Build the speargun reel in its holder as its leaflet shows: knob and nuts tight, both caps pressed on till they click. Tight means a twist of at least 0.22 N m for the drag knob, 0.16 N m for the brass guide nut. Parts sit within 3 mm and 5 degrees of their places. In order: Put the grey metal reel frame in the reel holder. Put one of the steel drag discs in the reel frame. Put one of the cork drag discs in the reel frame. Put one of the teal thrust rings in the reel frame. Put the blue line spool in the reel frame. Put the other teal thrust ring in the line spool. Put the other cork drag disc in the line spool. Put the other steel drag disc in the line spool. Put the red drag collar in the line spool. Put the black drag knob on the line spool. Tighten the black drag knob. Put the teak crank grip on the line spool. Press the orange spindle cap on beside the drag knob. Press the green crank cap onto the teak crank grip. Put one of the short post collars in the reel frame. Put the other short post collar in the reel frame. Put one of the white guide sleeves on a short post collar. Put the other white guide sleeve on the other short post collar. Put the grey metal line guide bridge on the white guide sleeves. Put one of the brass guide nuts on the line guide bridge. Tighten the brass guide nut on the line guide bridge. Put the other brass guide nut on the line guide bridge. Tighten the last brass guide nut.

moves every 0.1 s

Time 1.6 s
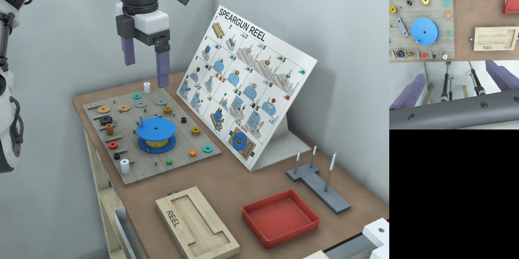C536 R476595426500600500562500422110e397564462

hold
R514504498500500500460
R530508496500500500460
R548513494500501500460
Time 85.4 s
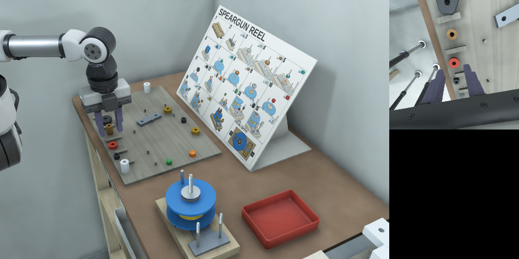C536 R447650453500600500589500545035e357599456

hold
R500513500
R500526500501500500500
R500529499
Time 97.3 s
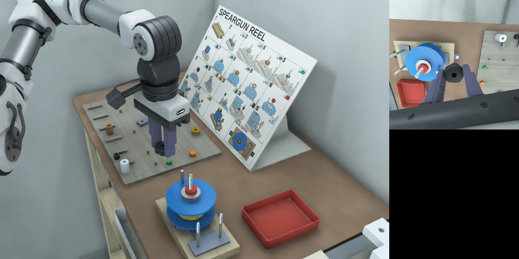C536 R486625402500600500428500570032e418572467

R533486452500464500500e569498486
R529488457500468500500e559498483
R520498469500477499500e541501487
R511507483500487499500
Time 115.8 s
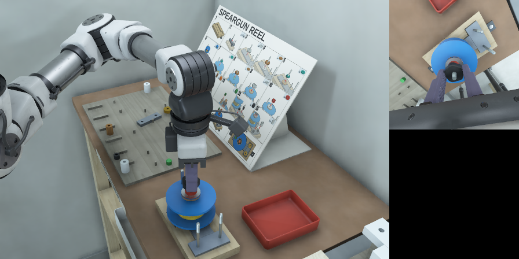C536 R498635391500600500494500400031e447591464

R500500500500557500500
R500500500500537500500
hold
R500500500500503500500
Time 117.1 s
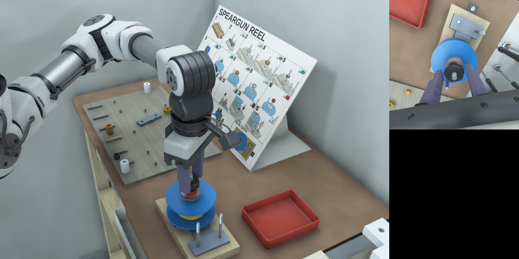C536 R498635391500600500461500408041e447591464

R500500500500440500500
R500500500500439500500
R500499500500439500500
R500499500500439500500
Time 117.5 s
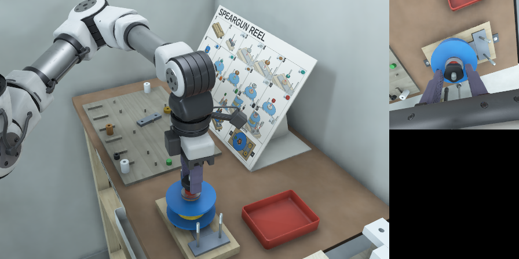C536 R498635391500600500533500405041e444581463

R500500501500439500500
R500500500500440500500e495488498
R500500500500440500500e497492498
R500500500500440500500e500502501
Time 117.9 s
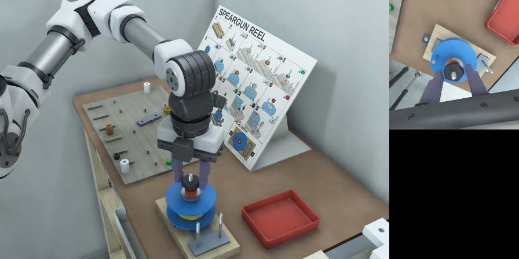C536 R498635391500600500596500471041e442575462

R500500500500439500500e499498500
R500500499500439500500e501503501
R500500500500439500500e498497500
R500500500500440500500e500503501
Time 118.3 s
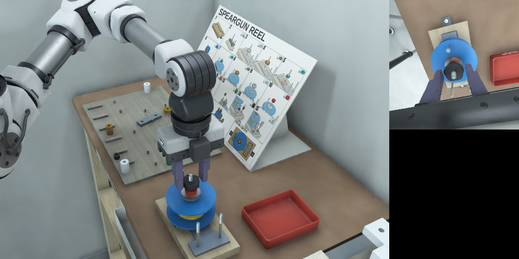C536 R498635390500600500585500553041e442575462

R500500501500440500500e499499500
R500500500500439500500e501503501
R500500500500439500500e499497499
R500500499500439500500e501502500
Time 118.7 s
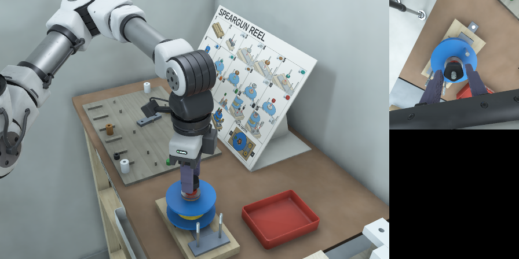C536 R498634391500600500516500599041e442575462

R500500500500439500500e499497499
R500500500500440500500e501502500
R500500500501440500500e500497499
R500500500500439500500e501503500
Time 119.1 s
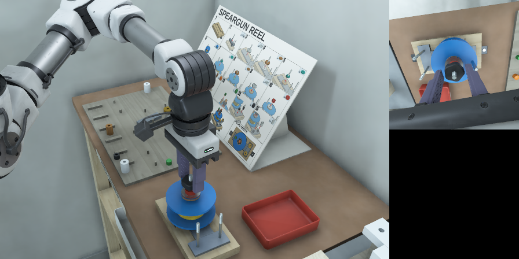C536 R498635391500600500437500578041e442575462

R500500500500439500500e499497499
R500500500500439500500e501503501
R500500500500440501500e500497499
R500500500500452501460
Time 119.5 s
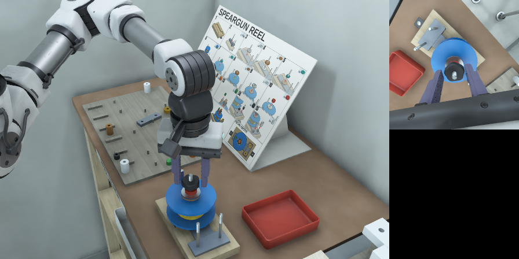C536 R498634391500600500400500505041e442575462

R500500501500474500500
hold
R500500500
hold
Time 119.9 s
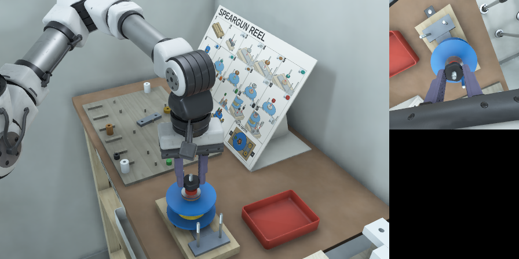C536 R498634391500600500402500482031e441572461

hold
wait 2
R500500500500524500500e505513503
R500500500500547500500
R500500499500560500500
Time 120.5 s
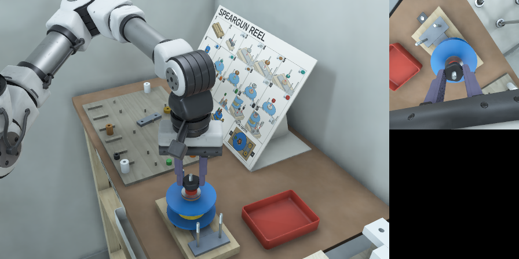C536 R498635391500600500401500512031e442577462

R500500499500560500500e509525504
R500500499500561500500
R501500500500561500500
R500500500499561500500
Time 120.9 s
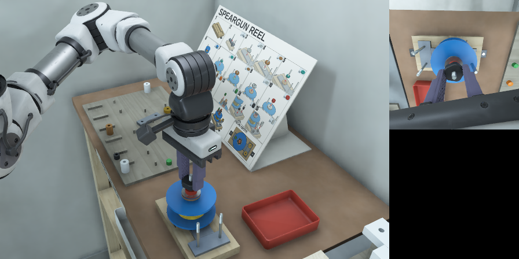C536 R498635391500600500443500582031e445586464

R500500499499560500500
R500500499499561500500e502505500
R500500499499561500500
R500500500499561500500e499499500
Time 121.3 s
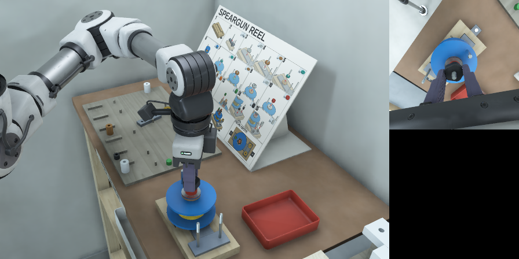C536 R498635391500600500524500597031e447590464

R500500500499561500500e500502500
R500500500499560500500e499499500
R500500499499560500500e499498500
R500500499499561500500
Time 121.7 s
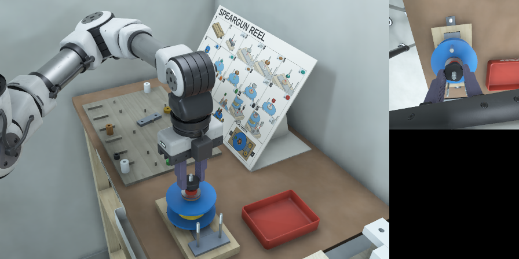C536 R498635391500600501588500547031e447590464

R500500500499561500500e499500500
R500500500499561500500e500502500
R500500500499561500500e501502499
R500500499500561500500e500499500
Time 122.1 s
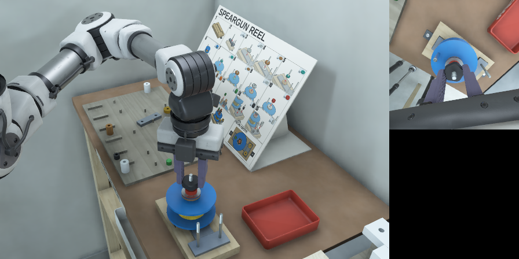C536 R498635391500600500593500464031e447591464

R500500500500561500500
R501500500500560500500e500499500
R501500500500560501500e501499500
R500500500500561500500e500497499
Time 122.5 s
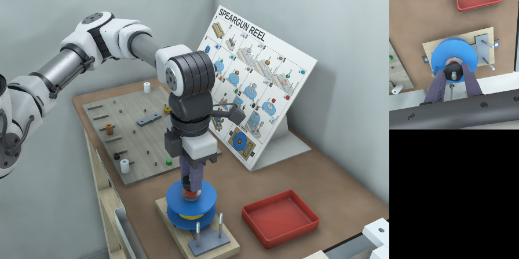C536 R498635391500600500536500407031e447590464

R500500499500561500500e499497500
R500500499500561500500
R500500499500557500500
R500500500500537500500
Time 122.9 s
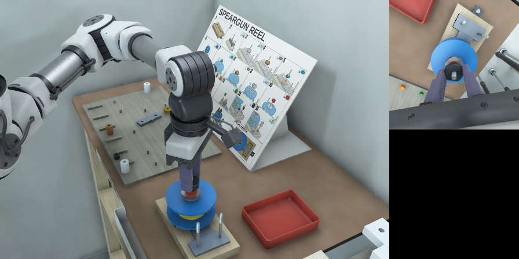C536 R498635391500600500463500407031e447593464

R501500500500516500500
hold
hold
hold
R500500499500499500514
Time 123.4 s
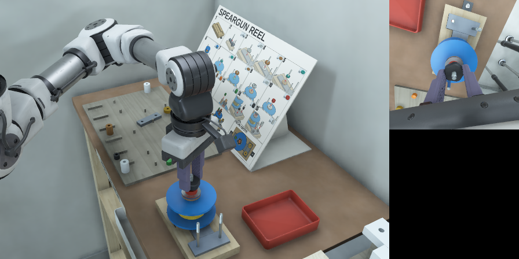C536 R498635391500600500443500418031e448594464

R500500499500499500510
hold
hold
hold
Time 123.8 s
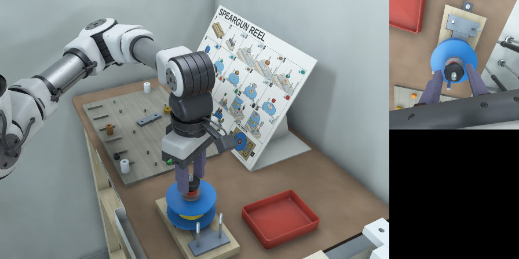C536 R498635391500600500443500418041e448594464

hold
R500500500500488500500
R500500500500465500500
R500500500500447500500
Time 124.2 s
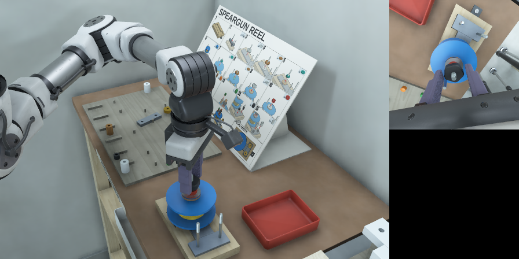C536 R498635391500600500470500404041e447592464

R500500501500440500500
R500500501500439500500e492476498
R500500500500439500500
R500499500500440500500
